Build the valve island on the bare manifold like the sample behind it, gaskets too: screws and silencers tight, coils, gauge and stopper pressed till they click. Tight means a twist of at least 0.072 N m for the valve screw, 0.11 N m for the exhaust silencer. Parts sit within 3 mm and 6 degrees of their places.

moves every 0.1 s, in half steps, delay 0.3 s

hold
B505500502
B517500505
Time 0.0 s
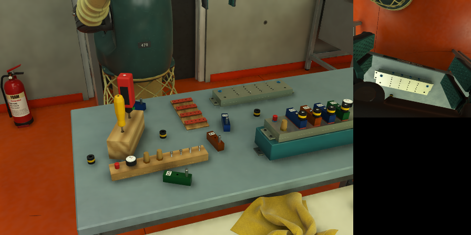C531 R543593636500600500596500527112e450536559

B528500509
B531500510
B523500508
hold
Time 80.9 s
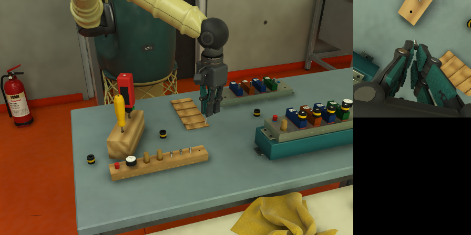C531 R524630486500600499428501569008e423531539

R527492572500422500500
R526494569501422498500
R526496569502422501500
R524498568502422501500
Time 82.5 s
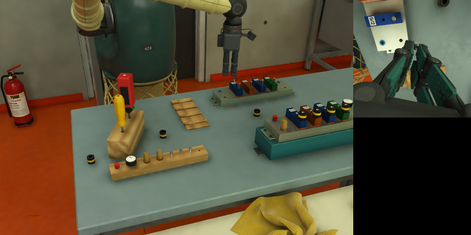C531 R547629549500600500501500400008e431543533

R511514531502486501500
R507508516
hold
hold
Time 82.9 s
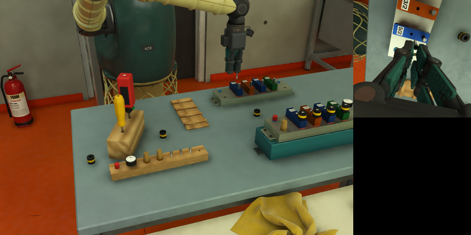C531 R551632560500600500527500404008e437546533

hold
R497512501
R497528501
R497538501
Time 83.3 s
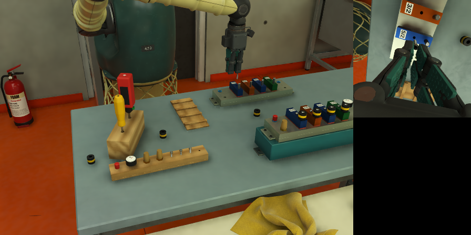C531 R551633561500600500527500404008e437546533

R498540499
R500534500
R502524501
R500520500
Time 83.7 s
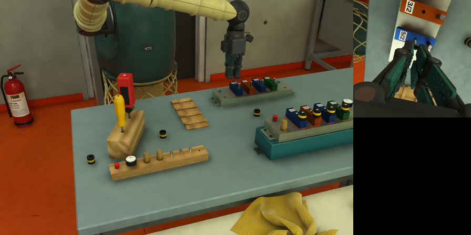C531 R551640561500600500527500404008e439549531

R500520500
R500520500
R500516500
R500510500
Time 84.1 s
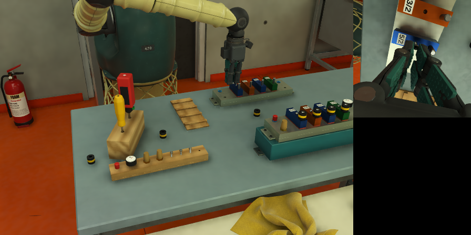C531 R551645561500600500527500404008e440552531

R500506500
hold
hold
R500504500500500500510
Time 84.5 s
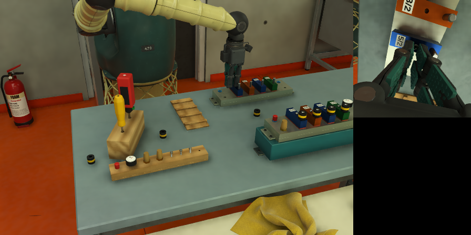C531 R551647561500600500527500404008e440553530

R500504500500500500507
R500504500
hold
hold
hold
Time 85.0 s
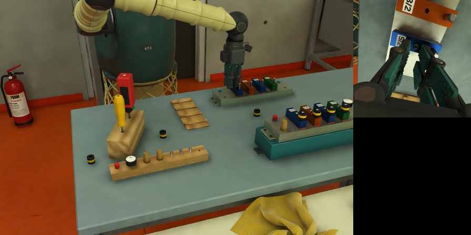C531 R551648561500600500527500404015e440553530

R500490500
R500472500
R500446500
R499420497
R489418474500516500500
